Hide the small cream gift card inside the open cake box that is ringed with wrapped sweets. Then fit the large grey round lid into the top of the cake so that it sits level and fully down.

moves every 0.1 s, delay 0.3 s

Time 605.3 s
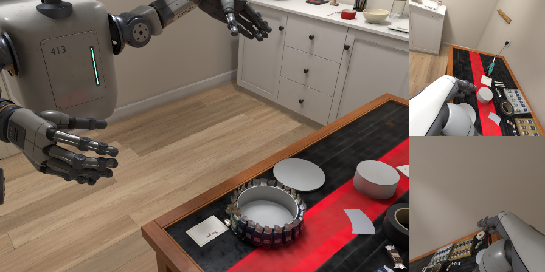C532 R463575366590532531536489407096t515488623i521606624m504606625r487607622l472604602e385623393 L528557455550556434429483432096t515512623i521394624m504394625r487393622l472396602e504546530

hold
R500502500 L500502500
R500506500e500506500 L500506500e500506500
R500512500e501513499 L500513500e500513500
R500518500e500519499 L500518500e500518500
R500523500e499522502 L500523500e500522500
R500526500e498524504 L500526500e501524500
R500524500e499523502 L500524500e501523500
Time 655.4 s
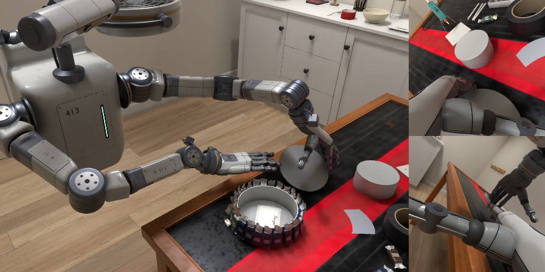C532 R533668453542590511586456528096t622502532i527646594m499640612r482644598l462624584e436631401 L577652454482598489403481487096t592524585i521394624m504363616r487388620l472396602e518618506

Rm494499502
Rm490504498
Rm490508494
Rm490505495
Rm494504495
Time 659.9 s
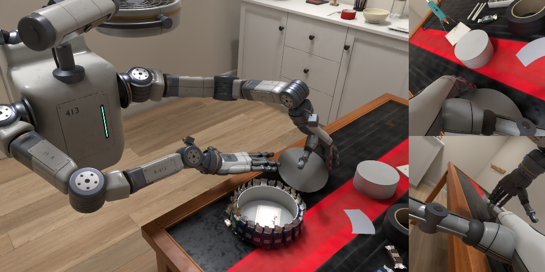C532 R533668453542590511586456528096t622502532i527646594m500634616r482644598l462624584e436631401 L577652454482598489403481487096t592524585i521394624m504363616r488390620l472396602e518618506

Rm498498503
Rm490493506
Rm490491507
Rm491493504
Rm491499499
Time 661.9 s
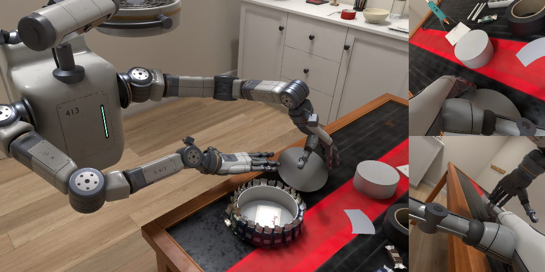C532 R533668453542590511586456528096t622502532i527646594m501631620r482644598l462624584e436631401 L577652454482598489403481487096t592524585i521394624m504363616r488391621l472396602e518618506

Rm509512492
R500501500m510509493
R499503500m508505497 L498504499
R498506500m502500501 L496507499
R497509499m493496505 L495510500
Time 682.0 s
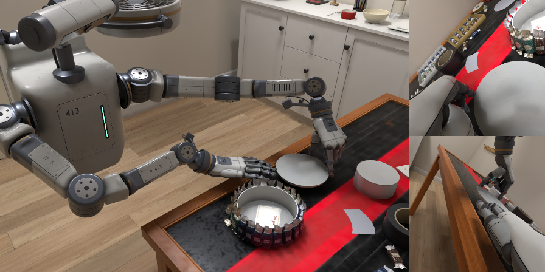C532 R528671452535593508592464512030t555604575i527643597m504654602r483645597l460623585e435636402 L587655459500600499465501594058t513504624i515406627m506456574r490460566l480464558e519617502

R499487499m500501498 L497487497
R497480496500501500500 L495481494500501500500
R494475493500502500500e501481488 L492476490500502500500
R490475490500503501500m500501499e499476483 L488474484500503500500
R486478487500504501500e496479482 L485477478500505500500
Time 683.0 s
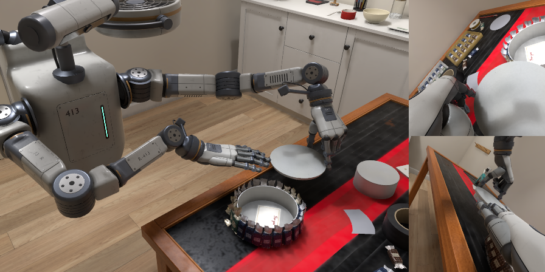C532 R520656445536593505593463505029t555604575i527643597m505652603r483645597l460623585e433626393 L580640447500600499472501596058t513504624i515406627m506456574r490460566l480464558e520613500

R493500493500502501500m500503497 L491500488499503501500
R497500496 L495500494
Rm500503497 L497500497500501500500
Rm499502497
Rm499501498
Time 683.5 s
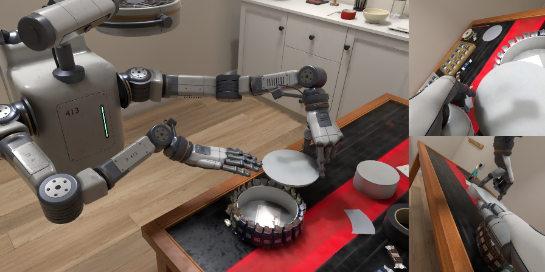C532 R514655439536593503593464499030t555604575i527643597m505653603r483645597l460623585e428624387 L574639438500600499478501598058t513504624i514406627m506456574r490460566l480464558e520614498

R500500500
R498500499499502501500m500503496 L497499496500502500500
R496500498499504500500 L494499491500504500500
R493500498499506500500m500503496 L490499484500507500500
R491501497499509501500 L488500480500509501500
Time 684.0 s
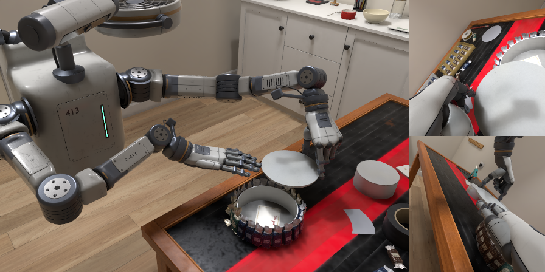C532 R514655439536593503593464499029t555604575i527643597m504653603r483645597l460623585e428624387 L573639438500600499478501598058t513504624i514406627m506456574r490460566l480464558e520614497

R490500496499510501500m500502498 L486500477500510501500
R490500496499510501500 L484500474500511500500
R489500495499511501500 L483499473500511500500
R490500495499511501500 L483499474500511500500
R491500495499511501500 L483499474499511500500
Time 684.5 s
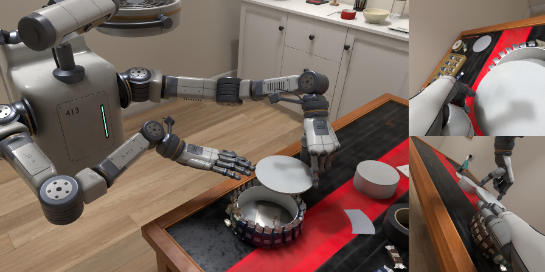C532 R509655437536593496592464486030t555604575i527643597m505654601r483645597l460623585e428626387 L568639428500600499492501600058t513504624i514406627m506456574r490460566l480464558e521614491

R492500495499510501500e505498504 L484500475500511500500
R493500496499509501500e505497504 L486500478500510500500
R495500496499508501500m499501499 L488499481500508500500
R496500496499506501500 L491499487500506500500
R498501497500504502500 L493500491500504500500
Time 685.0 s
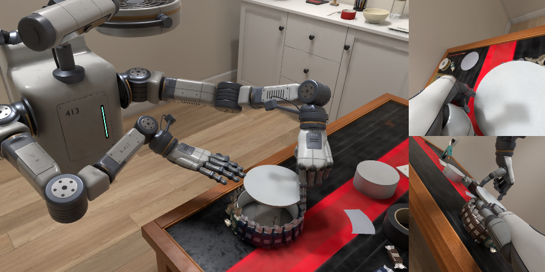C532 R504655435534593487588463470030t555604575i527643597m504654601r483645597l460623585e430626389 L560639414500600499512501599058t513504624i514406627m506456574r490460566l480464558e520613480

R499500499
hold
R501500499500500500500
R501500499m500501498
L500500500
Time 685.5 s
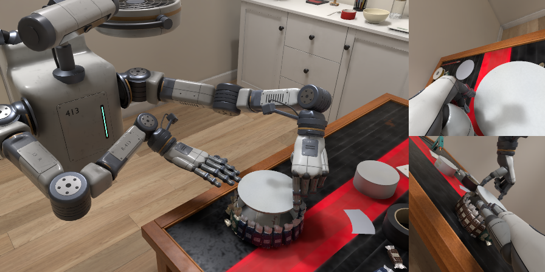C532 R502655433532593484586464463030t555604575i527643597m504653602r483645597l460623585e431626391 L556639409500600499520501598058t514504624i515406627m506456574r490460566l480464558e518612474

Rm501502498
Rm501501499
R501502499m501502498 L500502500
R501505499 L500504500
R501508499 L500507500
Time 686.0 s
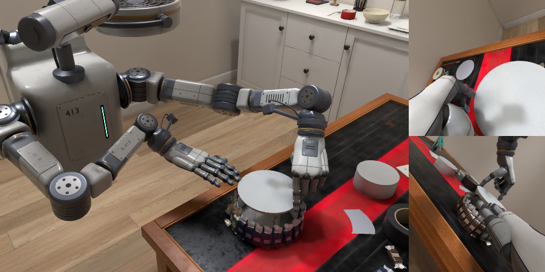C532 R502655433532593484586464463030t555604575i527643597m504653602r483645597l460623585e431626391 L556639408500600499520501598058t514504624i515406627m506456574r490460566l480464558e518612474

R501509499 L500509500
R501509499 L500509500
R501507499m500501498 L500507500
R501505499 L500505501
R501504500 L500504501
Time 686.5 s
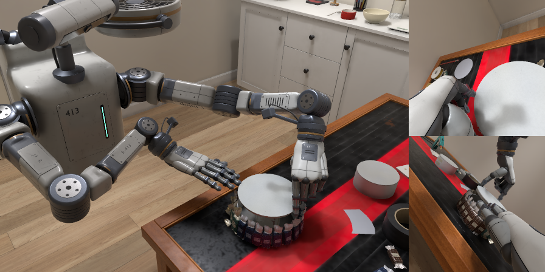C532 R502658433532593484586464463030t555604575i527643597m505654602r483645597l460623585e430628391 L556643408500600499520501598058t513504624i515406627m506456574r490460566l480464558e518613474

Rm499502498
hold
hold
Rm500501499
R499500500 L501500500
R497500501 L504500498
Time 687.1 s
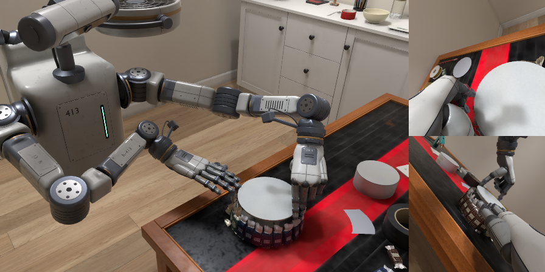C532 R502661433532593484586464463030t555604575i527643597m504653602r483645597l460623585e430629391 L556645408500600499519501598058t513504624i515406627m506456574r490460566l480464558e518615475

R495500503 L506499497
R494499504 L507498497
R494497503m500500501 L505497497
R495496502 L503496498
Rm500499501
hold
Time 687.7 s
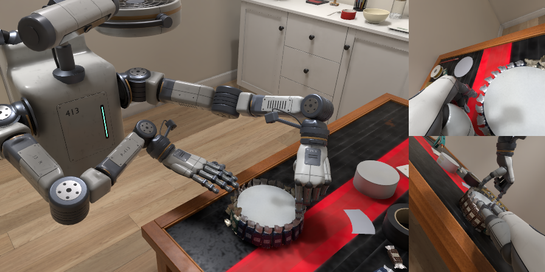C532 R501660434532593484586464463030t555604575i527643597m504654601r483645597l460623585e430630391 L558644407499600499520501598057t515504624i516407627m506456574r490460566l480464558e518612471

R500500500 L500500500
R494493500 L495496501
R486483500500501500500 L487490503
R479479496500502500500 L479490505499499498500
R476481490500504500500e495485489 L473495506499499496500
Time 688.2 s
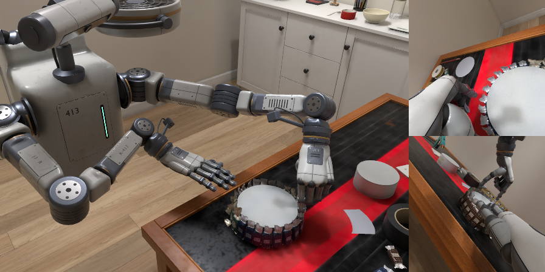C532 R499659434532593484586464463030t555604575i527643597m504653602r483645597l460623585e430629391 L559643407500600499520501598057t515504624i516407627m506456574r490460566l480464558e517610469

R476483486500505500500e494479486 L470498507499499496500
R473485480500507500500e489485484 L472502506499498495500
R468487472500509501500e483485481 L477508505498498494500
R467490467500510501500e479474479 L485511503498498494500
R469493467500511500500e477467479 L492513502498498495500
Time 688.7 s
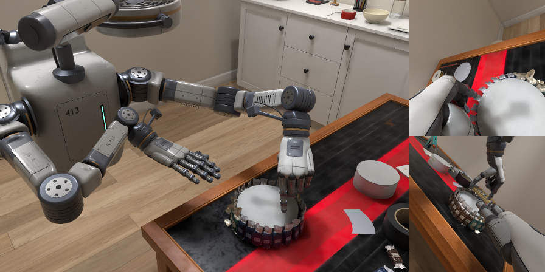C532 R489650431532593482583464458030t555604575i527643597m504653602r483645597l460623585e428623386 L548640409505600498518501598057t515504624i516407627m506456574r490460566l480464558e520618483

R473496471500510500500e477470482 L496512501499499496500
R478498475500509501500e480477487 L498510500
R484499481500507501500e484483491 L500508500500500499500
R489500487499505501500e490487495 L500506500
R493500492e494493498 L500503500
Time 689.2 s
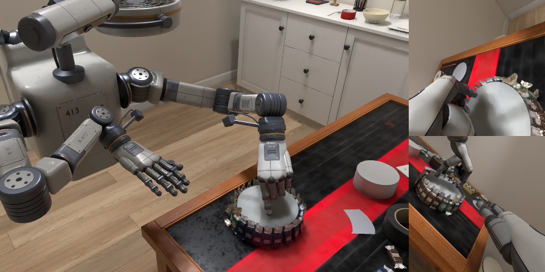C532 R472645414528593477574464444030t555604575i527643597m504653602r483645597l460623585e416610375 L541645411516599496514502599057t515504624i516407627m506456574r490460566l480464558e519623494

R497499497500501500500
hold
hold
hold
L500501500
